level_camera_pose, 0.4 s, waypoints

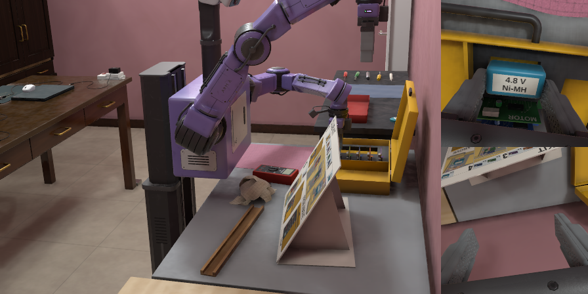R 353 268 1459, 0 100 0, 26 0 96, 94. L 381 698 1970, -1 100 0, 33 0 94, 67. Base. Camera 756, -1 32 95, 100 4 0
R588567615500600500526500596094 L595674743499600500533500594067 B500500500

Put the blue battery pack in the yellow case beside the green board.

L595677742499600500533500594057
